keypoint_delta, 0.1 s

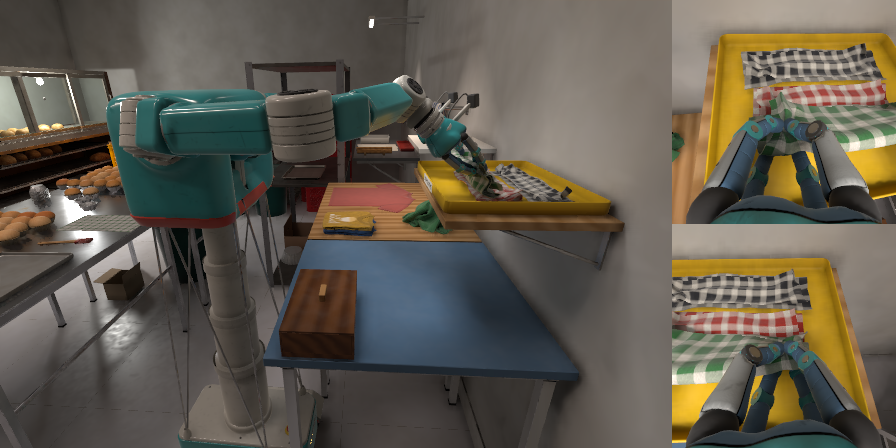R 296 168 716, 76 65 -8, -53 54 -66, 4, tips 0 -9 124, 8 0 127, 0 9 126, -7 0 128. L 314 168 897, 73 65 -21, 31 -59 -74, 4, tips 0 8 124, 9 0 123, 0 -9 124, -7 0 126. Base. Camera 567, -1 38 93, 100 2 0

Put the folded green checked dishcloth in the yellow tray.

R496503501490511497494506503t500518490i470500480m500475481r530500481 L495503499493511505495505499t500467473i460500460m500542456r545500452 B500500500
